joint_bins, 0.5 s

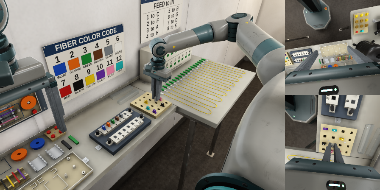R joints 99 55 -111 106 -88 76 -41, 580 -343 57, 0 0 -100, 100 2 0, 11. L joints 125 53 -98 122 119 -96 70, 453 259 316, 0 0 -100, 0 100 0, 128. Torso joints 748. Base. Camera 98 319 627, 54 -63 -56, -76 -65 0

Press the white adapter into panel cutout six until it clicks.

122 83 139 114 133 130 159 1 128 128 128 129 127 129 129 255 130 128 128 128
